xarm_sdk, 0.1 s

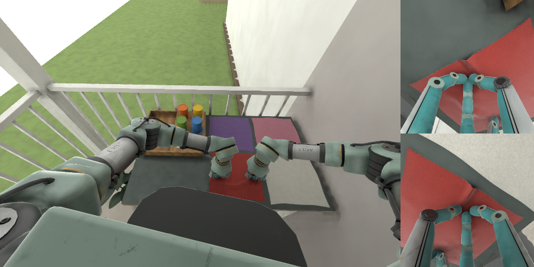R 428 -165 15, 0 0 -100, -99 -16 0, 10, tips 0 -21 146, 13 7 146, -3 0 146. L 403 -14 13, 0 0 -100, 99 15 0, 0, tips 0 13 143, 9 -5 143, -1 1 142. Base. Head 12 52. Camera 96 15 706, 61 12 -79, 20 -98 0
right.set_servo_cartesian([427.9, -165.4, 14.9, -179.7, 0.2, -81.0])
right.set_gripper_position(58)
right.move_thumb(0.0, -20.8, 146.0)
right.move_index(12.7, 7.5, 146.1)
right.move_middle(-3.2, 0.0, 146.5)
left.set_servo_cartesian([403.1, -14.3, 12.5, -179.9, 0.1, 98.7])
left.set_gripper_position(0)
left.move_thumb(0.0, 12.7, 143.2)
left.move_index(9.1, -4.5, 143.1)
left.move_middle(-0.8, 0.9, 142.4)
base.move(0.0, 0.0, 0.0)
head.move(11.5, 51.6)

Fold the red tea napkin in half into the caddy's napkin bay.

right.set_servo_cartesian([427.6, -167.8, 11.8, -180.0, 0.0, -81.1])
right.set_gripper_position(15)
right.move_thumb(0.0, -1.8, 137.0)
right.move_index(-9.3, -5.5, 131.1)
right.move_middle(17.8, -10.0, 128.5)
left.set_servo_cartesian([403.5, -14.2, 12.4, -179.8, 0.0, 98.7])
left.set_gripper_position(109)
left.move_thumb(0.0, -6.7, 131.6)
left.move_index(-15.9, 9.5, 124.1)
left.move_middle(23.2, 12.9, 120.4)
head.move(11.6, 51.6)
